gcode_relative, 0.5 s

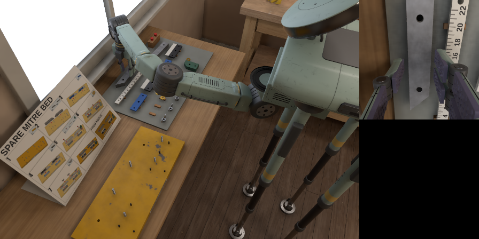R 861 -61 56, 0 0 -100, -100 0 0, 40. Base. Camera 221 795 1007, 24 -57 -79, -92 -40 1

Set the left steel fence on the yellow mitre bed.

G91 G1 X-0.3 Y0.5 Z-18.2
